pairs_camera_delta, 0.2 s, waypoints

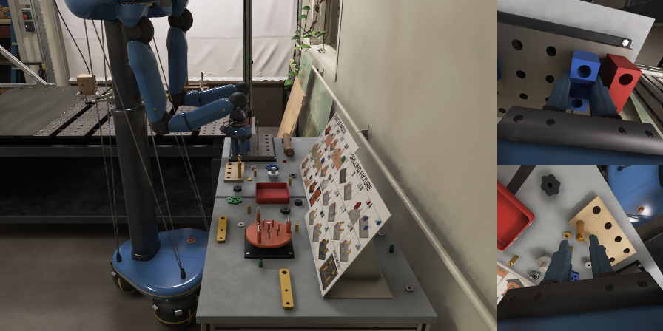R -39 -50 1737, 1 91 41, -86 -20 46, 30. L -30 -176 2152, 1 91 41, 0 -41 91, 32. Base. Camera 798, 0 -91 -41

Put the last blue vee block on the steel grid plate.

R: position x=-1 y=+20 z=+9 rotation rx=-0.1 ry=-0.1 rz=+0.3 | L: position x=-1 y=+10 z=+4 rotation rx=+0.0 ry=+0.0 rz=-0.1 grip=-32 | base forward=+0 left=+0 turn_left=+0.0
